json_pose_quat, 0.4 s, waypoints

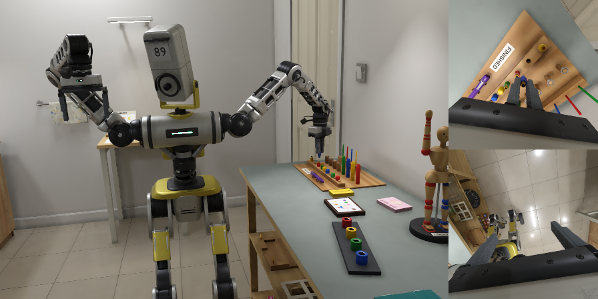R 282 -289 398, 0 0 -100, 0 -100 0, 110. L -165 634 99, -1 0 -100, -49 87 0, 13. Base. Camera 1481 -11 559, -96 11 -24, 13 99 -5
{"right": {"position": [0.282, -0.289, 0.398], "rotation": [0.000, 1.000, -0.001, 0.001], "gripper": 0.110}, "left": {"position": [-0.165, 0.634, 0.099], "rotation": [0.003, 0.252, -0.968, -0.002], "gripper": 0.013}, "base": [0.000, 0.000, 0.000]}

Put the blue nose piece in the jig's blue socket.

{"left": {"position": [-0.006, 0.677, 0.125], "rotation": [-0.002, 0.228, -0.974, 0.000], "gripper": 0.000}}
